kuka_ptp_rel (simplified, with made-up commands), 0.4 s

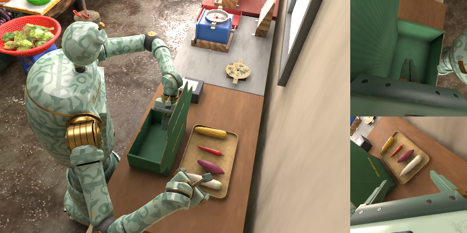R joints 13 55 30 114 -130 120 -50, 440 -408 209, 42 49 -76, 51 -83 -25, 110. L joints 99 13 -91 101 -96 76 -57, 386 -93 156, -26 -43 -87, -87 50 1, 0. Torso joints 260. Base. Camera 268 -837 1113, 14 63 -76, 98 -21 1

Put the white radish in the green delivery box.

R: PTP_REL {A1 -0.48, A2 -0.18, A3 0.57, A4 0.02, A5 -0.42, A6 0.30, A7 1.28}
R: GRIP(105.0)
L: PTP_REL {A1 -0.44, A2 2.00, A3 0.16, A4 2.28, A5 -0.39, A6 -0.90, A7 -0.24}
L: GRIP(23.2)
